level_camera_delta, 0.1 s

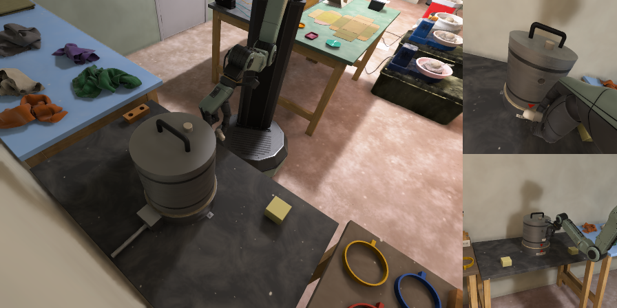R -1 626 613, 14 96 -24, -86 0 -51, 11, tips 19 35 148, 21 75 150, 8 54 76, -13 51 67. Base. Camera 816, 6 78 63, 100 -8 0

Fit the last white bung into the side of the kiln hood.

R498493497500517500489t502515496i502485496m500499501r500500500 B500500500
